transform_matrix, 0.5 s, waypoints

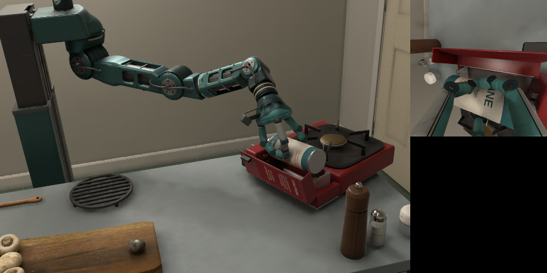R 559 -549 985, 16 -38 -91, 13 92 -36, 41, tips 0 -3 150, 8 4 147, -65 37 155. Camera 163 -1540 1547, 17 89 -43, 97 -22 -7
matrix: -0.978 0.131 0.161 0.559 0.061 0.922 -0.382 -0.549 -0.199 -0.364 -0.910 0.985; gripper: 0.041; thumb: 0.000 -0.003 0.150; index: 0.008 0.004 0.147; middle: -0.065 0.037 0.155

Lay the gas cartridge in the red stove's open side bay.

matrix: -0.977 0.134 0.169 0.558 0.060 0.922 -0.383 -0.549 -0.207 -0.364 -0.908 0.978; gripper: 0.026; thumb: 0.000 0.012 0.140; index: -0.005 -0.003 0.138; middle: -0.046 0.026 0.158
